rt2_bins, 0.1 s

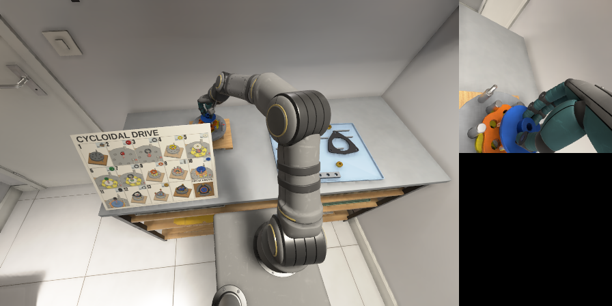R 569 188 147, 1 0 -100, 71 70 1, 17, tips 13 20 104, 20 48 106, 6 50 106. Base. Head -6 57. Camera 10 152 691, 55 -6 -83, -10 -99 0

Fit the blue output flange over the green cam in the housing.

0 128 128 126 129 127 129 248 128 128 128 128 128 128 128 128 128 128 128 128 128 128
